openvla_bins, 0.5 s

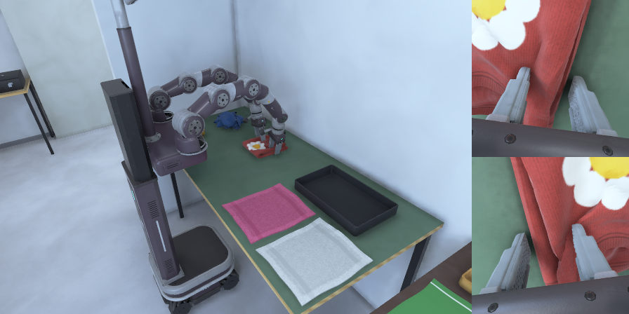R 212 -46 1636, -4 73 68, -44 -63 64, 50. L 148 -113 1750, 19 93 32, -42 -22 88, 46. Base. Camera 1629, -7 -85 -52

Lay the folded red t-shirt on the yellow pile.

128 133 130 128 128 128 135 128 132 130 128 128 128 125 128 128 128
